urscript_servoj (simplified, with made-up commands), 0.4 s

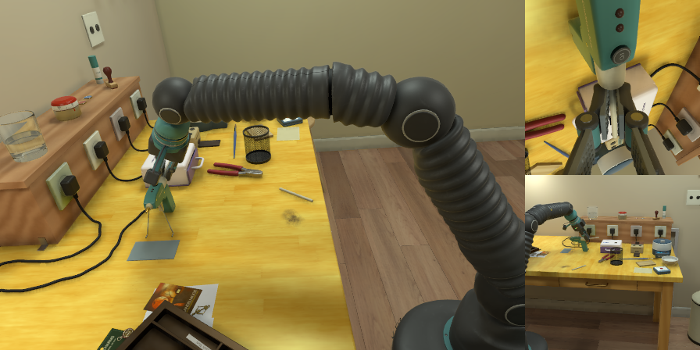R joints -28 26 67 -22 61 -89, 722 262 97, 55 -8 -83, 71 56 42, 5. Torso joints 155. Camera 95 628 489, 58 -63 -52, -77 -64 -8
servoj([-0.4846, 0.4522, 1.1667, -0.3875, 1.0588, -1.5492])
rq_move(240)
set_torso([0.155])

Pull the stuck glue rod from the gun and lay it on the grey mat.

servoj([-0.5787, 0.4665, 1.2174, -0.7521, 1.1019, -1.2632])
rq_move(255)
